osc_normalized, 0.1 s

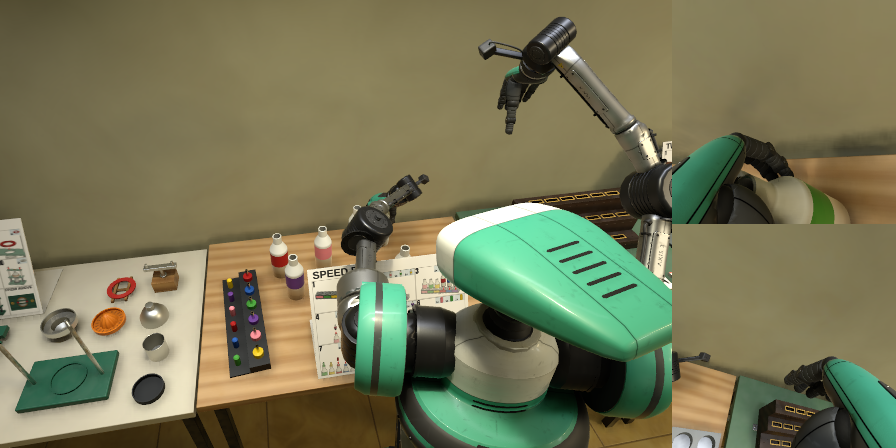R 497 -58 606, 0 0 -100, 100 -9 0, 96, tips 15 -12 123, 21 106 124, 4 106 125, -13 107 122, -28 104 102. L 706 189 107, 0 0 -100, -66 -75 0, 50, tips 15 -11 124, 24 -75 125, 6 -76 125, -10 -40 66, -21 -39 59. Base. Camera -404 235 1049, 75 7 -66, 10 -100 0

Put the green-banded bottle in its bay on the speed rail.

[0.000, 0.000, 0.000, 0.000, 0.000, 0.000, -1.00, 0.000, 0.000, 0.000, 0.000, 0.000, 0.000, 0.000, 0.000, 0.000, 0.000, 0.000, 0.000, 0.000, 0.000, 0.000, 0.000, 0.000, 0.000, 0.000, 0.000, 0.000, 0.29, 0.001, -0.023, -0.009, 0.001, 0.015, -0.003, 0.000, 0.011, -0.002, 0.000, 0.000, 0.000, 0.006, 0.000, -0.009, 0.000, 0.000, 0.000]
